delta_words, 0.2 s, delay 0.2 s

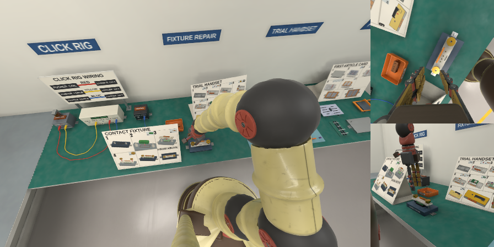R 53 820 352, -7 98 18, 59 18 -79, 44. Base. Camera 939, 0 87 50, 100 0 0

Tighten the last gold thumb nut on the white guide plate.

R left 6 up 42 away 14 tipaway 16 tipleft 6 open 27 B500500500
